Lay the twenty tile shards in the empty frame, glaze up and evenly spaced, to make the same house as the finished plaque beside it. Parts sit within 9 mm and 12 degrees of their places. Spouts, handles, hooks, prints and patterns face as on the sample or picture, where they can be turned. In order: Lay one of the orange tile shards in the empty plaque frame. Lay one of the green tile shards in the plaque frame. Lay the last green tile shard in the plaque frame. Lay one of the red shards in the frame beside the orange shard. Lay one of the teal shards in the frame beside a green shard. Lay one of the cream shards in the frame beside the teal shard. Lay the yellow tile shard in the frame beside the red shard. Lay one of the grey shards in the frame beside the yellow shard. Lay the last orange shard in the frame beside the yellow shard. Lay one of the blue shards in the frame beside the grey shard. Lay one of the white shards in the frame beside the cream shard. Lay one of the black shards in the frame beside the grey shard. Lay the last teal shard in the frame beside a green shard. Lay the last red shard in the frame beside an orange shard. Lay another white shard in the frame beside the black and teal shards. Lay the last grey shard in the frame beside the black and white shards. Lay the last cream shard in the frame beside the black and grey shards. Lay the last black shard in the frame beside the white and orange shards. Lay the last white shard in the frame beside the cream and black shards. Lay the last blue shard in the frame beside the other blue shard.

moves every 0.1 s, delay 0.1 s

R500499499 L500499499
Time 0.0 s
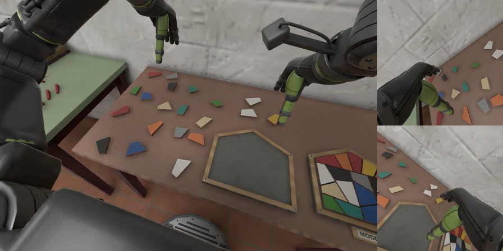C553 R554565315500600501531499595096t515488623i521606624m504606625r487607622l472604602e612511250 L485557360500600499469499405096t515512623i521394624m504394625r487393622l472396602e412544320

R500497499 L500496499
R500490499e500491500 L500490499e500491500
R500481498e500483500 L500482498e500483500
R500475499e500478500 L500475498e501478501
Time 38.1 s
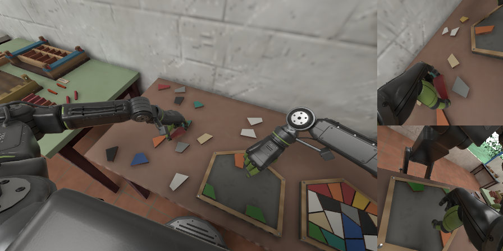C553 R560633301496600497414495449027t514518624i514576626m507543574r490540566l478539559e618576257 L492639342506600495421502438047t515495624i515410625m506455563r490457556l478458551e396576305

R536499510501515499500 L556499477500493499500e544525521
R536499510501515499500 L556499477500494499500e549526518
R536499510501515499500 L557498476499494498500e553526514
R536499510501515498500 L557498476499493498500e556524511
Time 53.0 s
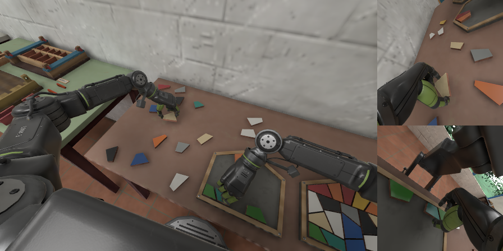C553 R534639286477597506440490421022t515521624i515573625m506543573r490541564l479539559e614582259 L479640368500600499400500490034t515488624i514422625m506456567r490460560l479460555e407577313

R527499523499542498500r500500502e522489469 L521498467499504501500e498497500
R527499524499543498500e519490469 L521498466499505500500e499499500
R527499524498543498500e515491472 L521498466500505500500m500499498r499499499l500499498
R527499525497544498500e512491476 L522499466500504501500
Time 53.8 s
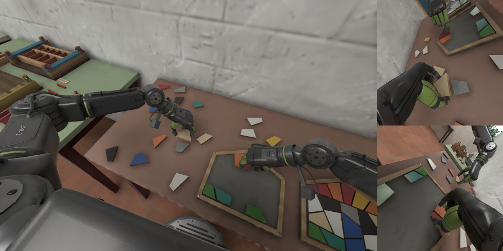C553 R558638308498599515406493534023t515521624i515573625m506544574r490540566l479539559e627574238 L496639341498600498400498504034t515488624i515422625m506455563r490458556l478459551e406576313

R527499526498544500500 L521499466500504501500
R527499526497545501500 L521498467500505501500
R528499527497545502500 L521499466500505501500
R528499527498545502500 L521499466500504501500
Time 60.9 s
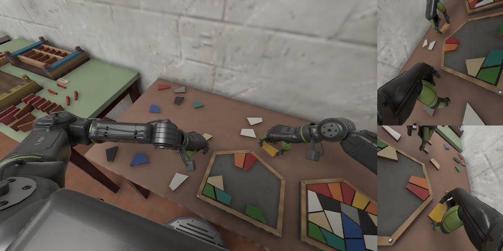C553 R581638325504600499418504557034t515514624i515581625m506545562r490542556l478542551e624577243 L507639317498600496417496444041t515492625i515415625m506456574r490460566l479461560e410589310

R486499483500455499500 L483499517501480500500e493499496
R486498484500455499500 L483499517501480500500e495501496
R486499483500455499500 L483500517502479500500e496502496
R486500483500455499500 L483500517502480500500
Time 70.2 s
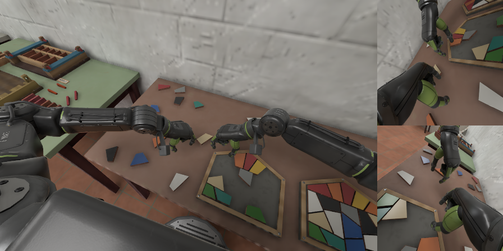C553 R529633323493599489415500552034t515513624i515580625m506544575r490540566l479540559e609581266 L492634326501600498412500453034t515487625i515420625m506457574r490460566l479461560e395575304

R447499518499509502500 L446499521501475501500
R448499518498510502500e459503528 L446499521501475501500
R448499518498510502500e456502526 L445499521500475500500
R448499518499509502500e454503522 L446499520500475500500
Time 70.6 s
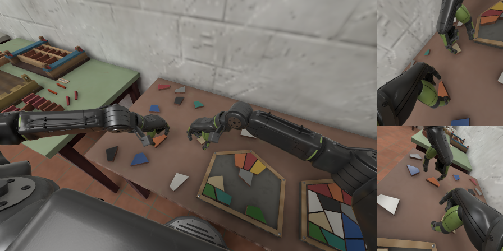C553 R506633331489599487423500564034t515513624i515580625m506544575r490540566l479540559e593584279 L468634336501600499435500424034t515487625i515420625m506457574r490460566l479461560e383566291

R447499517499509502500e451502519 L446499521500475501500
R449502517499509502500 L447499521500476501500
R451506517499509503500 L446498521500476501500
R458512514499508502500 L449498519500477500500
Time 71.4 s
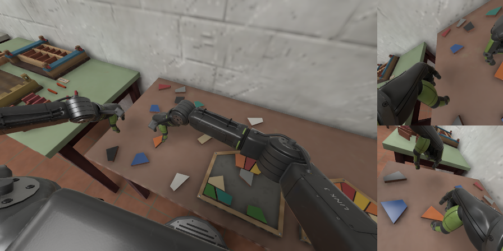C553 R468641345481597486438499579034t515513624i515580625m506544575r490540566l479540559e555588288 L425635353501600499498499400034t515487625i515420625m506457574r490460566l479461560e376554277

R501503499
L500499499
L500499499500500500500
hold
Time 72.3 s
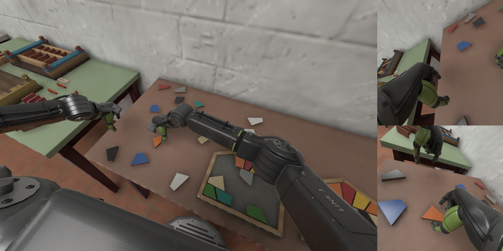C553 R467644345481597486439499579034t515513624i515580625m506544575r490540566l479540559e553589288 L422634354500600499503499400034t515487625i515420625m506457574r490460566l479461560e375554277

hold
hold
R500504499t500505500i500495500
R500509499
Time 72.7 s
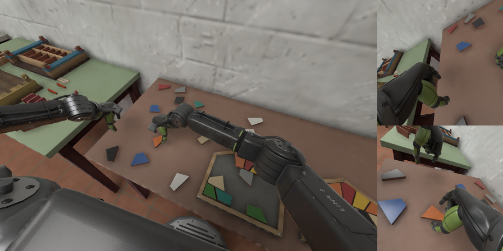C553 R468643345481597486439499579034t515513624i515580625m506544575r490540566l479540559e554589288 L422634354500600499503499400034t515487625i515420625m506457574r490460566l479461560e375554277

R500511498t500505500i500495500
R501509498t500502500i500498500 L501498499
R501507499t500506499i500494499m500500498r500500498l500500499
R501504499t500502500i500498500m500500499r500500499l500499500
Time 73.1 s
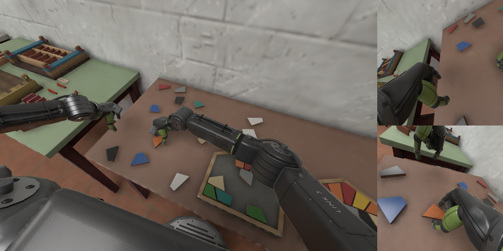C553 R468648345481597486439499579026t515518624i515575625m506544575r490540566l479540559e553591286 L422634354500600499503499400034t515487625i515420625m506457574r490460566l479461560e376554277

Rt501507499i501493499m500500498r500500498l500500499
Rt500499500i500502500m500500501r500500501l500500501
Rt500498500
Ri499504501
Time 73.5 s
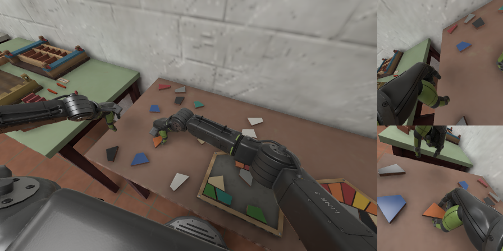C553 R468649345481597486439499579020t515522624i516571625m506544573r490540565l478539559e552591286 L422634354500600499503499400034t515487625i515420625m506457574r490460566l479461560e376554277

Rt500503501i500497501
hold
Rt500505500i500494500
Rt500506500i500494500
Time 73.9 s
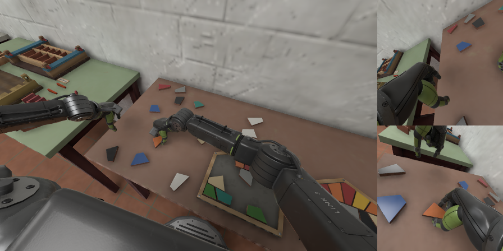C553 R468649345481597486439499579019t515523625i515570626m506544574r490540566l478539560e552591286 L422634354500600499503499400034t515487625i515420625m506457574r490460566l479461560e376554277

Rt500501500i500496500
Rt500505499i500495499r500500499
Rt500509497i501491497m500500497r500500497l501500498
Rt501512497i502489497
Rt501513497i502488497m500500497r500500497l501500497
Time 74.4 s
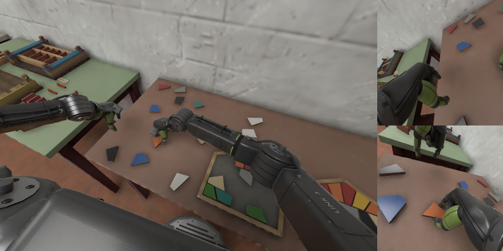C553 R468649345481597486439499579016t515525624i515568625m507544573r490540564l479539559e552591286 L422634354500600499503499400034t515487625i515420625m506457574r490460566l479461560e376554277

R501491498m500500497r500500497 L502499497
R502482498500501501500m500500497l501500498e506491505 L504499495500499501500
R508475496501503501500t501513497i501488497m500500497r500500497l501500498 L507498491500498502500
R517474492501505500500t501514497i501487497m500500497l500500498 L511498487500498502500
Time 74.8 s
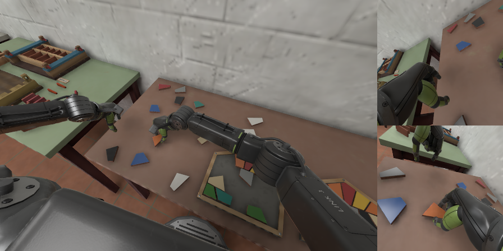C553 R468645345480597486440499580015t515525624i516568625m507544569r490540561l479539556e554590287 L423634353499600499505499400034t515487625i515420625m506457574r490460566l479461560e376554277

R531480487500510501500t501515496i501485496m500500497r500501497l500500498 L514498484500498503500
R543490482500514501500i502485496m500500497r500501497l500500498 L515499483500498504500
R553496478501517501500m500500497l500501498 L515499483500497504500
R557498475501519501500r500501498l500501498 L515499482500497503500
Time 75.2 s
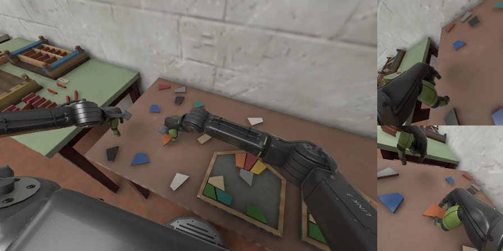C553 R483638339477597491454497589015t515526624i515568625m507544565r490541558l479540553e570590285 L428634347495600499508499400034t515487625i515420625m506457574r490460566l479461560e376555278

R559499474501520501500 L515499482500497503500
R559500475501520501500m500501499r500501499l500501499e546511466 L514499482499497504500
R558500476501520501500e542507465 L514499483499498504500
R558500475501520500500e539506462 L514499483499498503500
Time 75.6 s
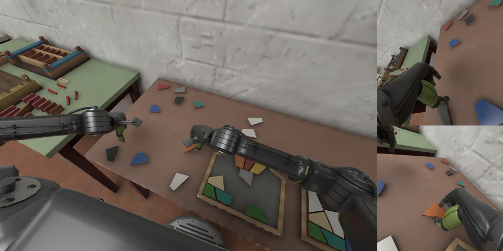C553 R508638329474597501483494598015t515526624i515568625m507544563r490541557l478541552e592596272 L434634339490599498512499401034t515487625i515420625m506457574r490460566l479461560e377559282

R559500475501520500500r499501499e536504460 L515500483500497503500
R559500475502520500500e534501457 L515499482500497504500
R559501475502519500500e532498456 L515499482499497504500e510512515
R559501475501519500500e529494455 L515499483499497504500
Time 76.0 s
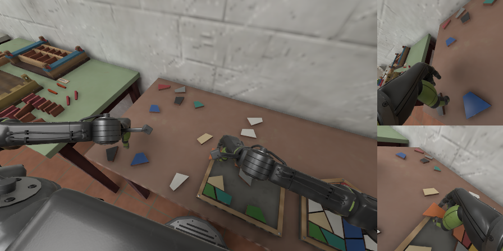C553 R533638319475596512513491599015t515526624i515568625m507545563r490542556l478541551e608598254 L440634332485599497516500401034t515487625i515420625m506457574r490460566l479461560e379564286

R559500475501520500500e526490456 L515499483499498504500
R558500475501520500500e524486456 L514500482499498503500
R557502476501520499500e521484457 L513504483499497503500
R555503477502519499500e517482460 L513508485500497503500
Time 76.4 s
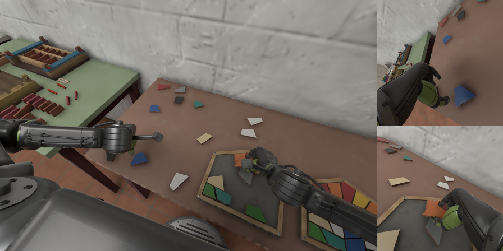C553 R558638309479596520541490590015t515526624i515568625m507545563r490542556l478541551e620593235 L445634325480598495520499402034t515487625i515420625m506457574r490460566l479461560e384570293

R546505480501516499500 L511516488500498503500
R536506484501512499500 L508522491499499502500
R522505491501508499500 L503518494
R511504495500504500500 L501512497
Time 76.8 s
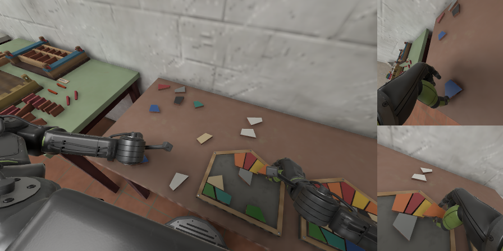C553 R577641302485595526560487579015t515526624i515568625m507545563r490542556l478541551e626586220 L449642321476597494522499403034t515487625i515420625m506457574r490460566l479461560e390579298

L500505499
hold
R500499499
hold
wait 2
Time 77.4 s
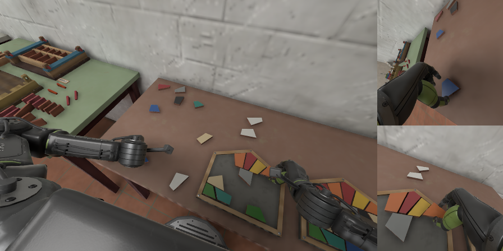C553 R579642302486595526561488578015t515526624i515568625m507545563r490542556l478541551e626585218 L450644320477597494522499403034t515487625i515420625m506457574r490460566l479461560e391580298

R499499499 L499500500
R498499499 L498500500
hold
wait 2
R501502498501500500500 L500504499t500501500i500498500
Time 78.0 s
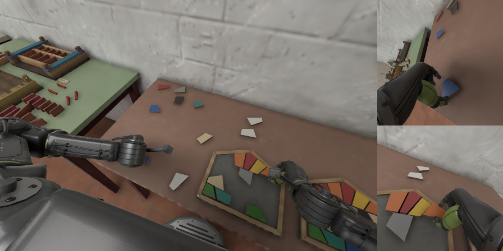C553 R578642302486595526561487578015t515526624i515568625m507545563r490542556l478541551e626586218 L449644321477597494522499403034t515487625i515420625m506457574r490460566l479461560e391580297

R502506498502500500500 L500509499
R501508498502499500500 L500511499
R500507498 L500511498
R500505498 L500508499
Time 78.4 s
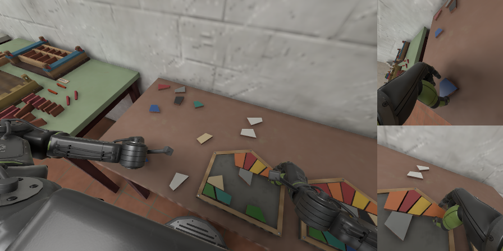C553 R579644301486595528561486578015t515526624i515568625m507545563r490542556l478541551e626586217 L449647321477597494522499403036t515488625i515418625m506457574r490460566l479461560e391581297

R500502499 L500504499
L499501499
R500500500
hold
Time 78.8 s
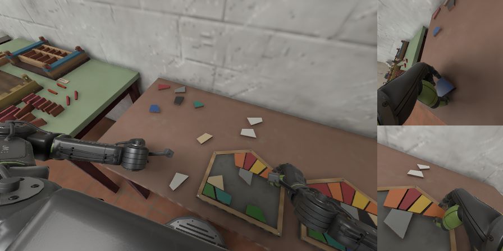C553 R579646301485595528561486578015t515526624i515568625m507545563r490542556l478541551e626587217 L449650320477597494522499403036t515488625i515418625m506457574r490460566l479461560e392583297

L500499500
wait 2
R500500499t501507498i501492498 Lt500495500i500505500
Rt500501500i500500501
Rt500498500i500502500 Li500505500
Rt500496500i500504500 Lt500496500i500505500
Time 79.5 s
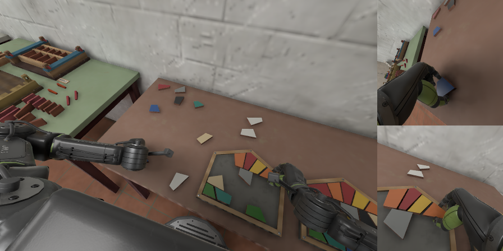C553 R579646301486595528561486578016t515525624i515569626m507545563r490542556l478541551e626587217 L449650321477597494522499403031t515485625i515422625m506457574r490460566l479461560e392583297

Rt500496500 Lt500501500i500505500
Lt500497500i500503500
Lt501491499i501508499m500500497r500500498l500499498
Rt499495501 Lt501484498i501512498r500500497l501500497
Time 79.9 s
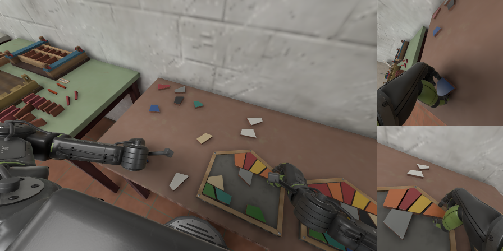C553 R579646301486595528561486578019t515524624i515572626m507545563r490542556l478541551e626587216 L449650321477597494522499403030t515485625i515424626m506457574r490460566l479461560e392583297

R499497499 L500495499t501485497i501513497m500500497l501499497
R499492499t499494501 L500487499t501484497i502515497m500500497r500500497l501499497
R500486502500501500500t500497500i500501500m500500501r500500501 L505479499500502500500i502516497m500500497r500500497
R501482507500503500500t500501500m500499505r500498503l500499504 L512475499500506501500m500500497l500500498
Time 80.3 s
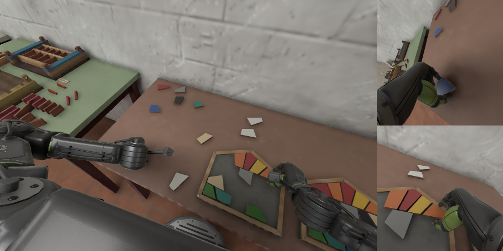C553 R579644301486595528561486578024t514519625i515573626m507545563r490542556l478541551e626586216 L449647320477597494522499402027t515483624i515425625m506457570r490460562l479460556e391582297

R501484514500505500500m500500506r500498506l500499503 L525478498500513500500m500500497r500500497l500500498
R501489523499508501500m500500506r500499504l501498506e495508525 L540486497500521500500e520507518
R502495530498510501500m500500506l501499504 L551493496500527500500m500500497r500499497l500499498e529511522
R502498535498511501500r500500502l501499504 L557497494500531500500e532513522
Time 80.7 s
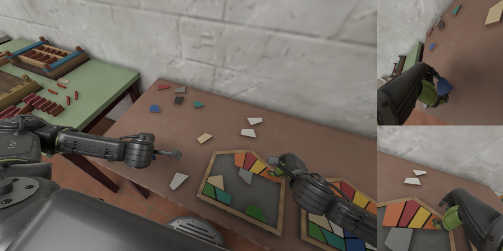C553 R580638309487595529568488572023t515520625i515573626m507544570r490540561l478540556e625588223 L463639320475597500498499400027t515483624i515425625m506457567r490460559l479460554e396583302

R502499537498512501500i500499500m500499504 L559499491500533500500m500500497r500499498l500499498e533512520
R502499537498513501500r500500502 L559499489500534499500e532509518
R501498537499513501500r500500502 L556499487500534499500e531505516
R501498537499513501500r500500502l500500501 L554499486500533499500m500499499r499499499e530503515
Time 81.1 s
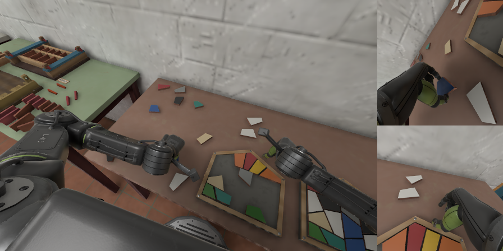C553 R580639325490596527580491559022t515520625i515573626m507543574r490540563l479539559e618594238 L488639317478597511451499413027t515483624i515425625m507456564r490459557l478459552e410588311

R502498537499513501500r500500502 L553499484500533499500e530500514
R502499537499513501500r500500502 L552499482500534499500e529497514
R502498537499512501500 L550499481500534499500m500499500r500498499e529495513
R502498537498512501500 L548499479500534499500e530494512
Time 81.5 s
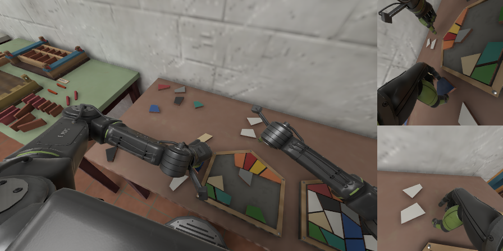C553 R581639341494596527590494542022t515520625i515573626m507543574r490540566l478539560e609597254 L511639310487597521415499448028t515483624i515425625m506456563r490458557l478459551e424588317

R502498537499513501500 L546499477499534500500
R502499537499513501500 L545499475499533500500
R502500536499512501500 L543500474499533499500
R502501535500512501500 L541501473499533499500e535485509
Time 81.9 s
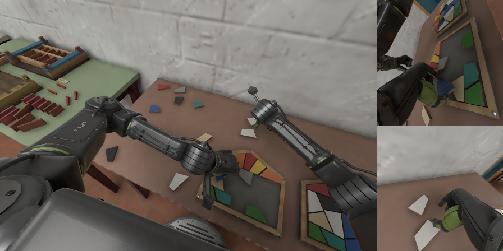C553 R582639358496597525597498525022t515520625i515573626m507543574r490540566l478539560e596595269 L532639300498597524400499496028t515483624i515425625m506455563r490457556l478459551e439585322

R501505531500511501500 L535503474499530499500e535484507
R501509524500508501500 L528506478499524499500
R501509515500505501500 L519507484499516499500
R501506506501503500500 L510504491499509500500
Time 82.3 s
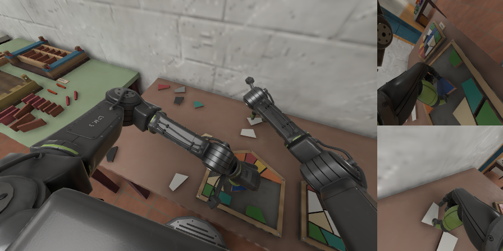C553 R583642370497597524599500511022t515520625i515573626m507543574r490540566l478539560e581591280 L547642290508597522407500536028t515483624i515425625m506455563r490457556l478459551e454580325

R500503501 L503502496500504500500
R500501499 L500500498
hold
hold
hold
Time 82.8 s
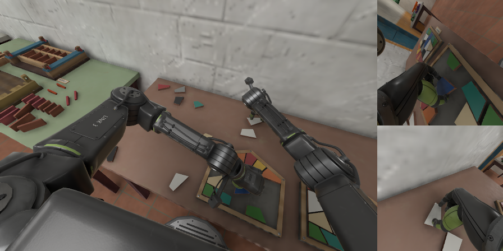C553 R583644371498597525600500509022t515520625i515573626m507543574r490540566l478539560e578590282 L548643289510597522409500542028t515483624i515425625m506455563r490457556l478459551e457579325

R499499499t500495500i500505500 L500503499
R499500499t500483500i500517500 L500506498
R499501499t500482500i500518500 L499507498
L499506499
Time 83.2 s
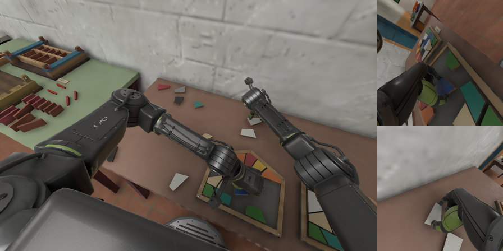C553 R583644371498597525600500509037t515511625i515583626m507543574r490540566l478539560e578590282 L548645288510597522409500541028t515483624i515425625m506455563r490457556l478459551e457580324

R500500498 L499505499
R500501498 L500502499
R500501499 L500500499500499500500
R499500499
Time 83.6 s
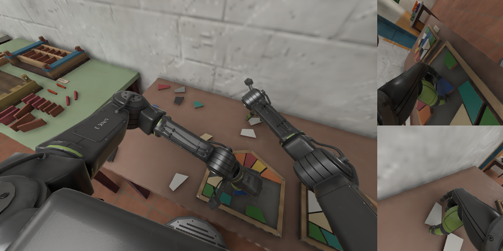C553 R583645371498597525600500509050t515502625i515591626m507543574r490540566l478539560e578591282 L548647288510597522409500541028t515483624i515425625m506455563r490457556l478459551e457582324

R499500499
R499501499
hold
R500501498
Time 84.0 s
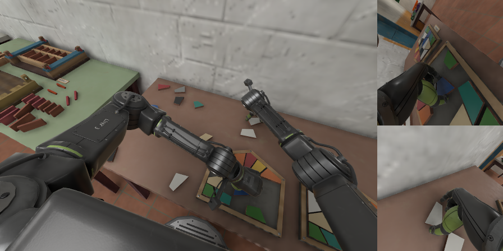C553 R583646372498597525600500509050t515502625i515591626m507543574r490540566l478539560e577591282 L548647288510597521409500541028t515483624i515425625m506455563r490457556l478459551e457582324

R500505498
R500508499
R499507499
R499504498
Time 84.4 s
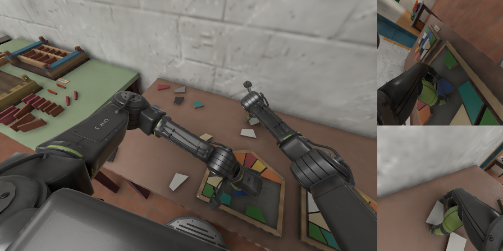C553 R583649372498597525600500509050t515502625i515591626m507543574r490540566l478539560e576591282 L548647288510597521409500541028t515483624i515425625m506455563r490457556l478459551e457582324

hold
R500499499
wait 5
R499498498
hold
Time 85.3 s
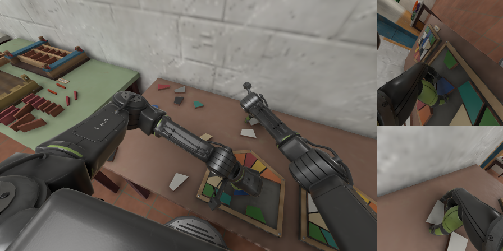C553 R583650371498597525600500509050t515502625i515591626m507543574r490540566l478539560e576592282 L548647288510597521409500541028t515483624i515425625m506455563r490457556l478459551e457582324

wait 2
Rt500504500i500497500 Lt500492499i501508499
Lt499500500i500501500
Rt500504500i500497500 Lt500502500i500498500
Rt500504500i500497500 Lt500504500i500496500
Rt500504500i500497500
Ri500501500
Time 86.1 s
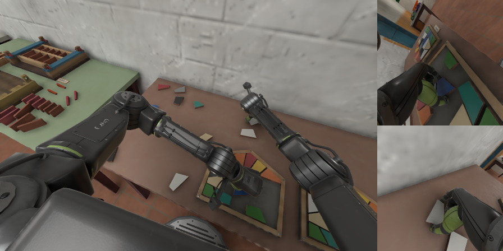C553 R583649371498597525600500509045t515506625i515589626m507543574r490540566l478539560e576592282 L548647288510597521409500541032t515485624i515422625m506455563r490457556l478459551e457582324

Ri500498500 Li500499500m500501505r500502503l500501502
Rt501508500i501492500m500500498r500500498l501500498 Li500499500m500501506r500501503l500502505
Rt501513500i501485500m500500497r500500497 Lm500500506r500502506l500501504
Rm500500497l501501497 Lm500500506r500501503
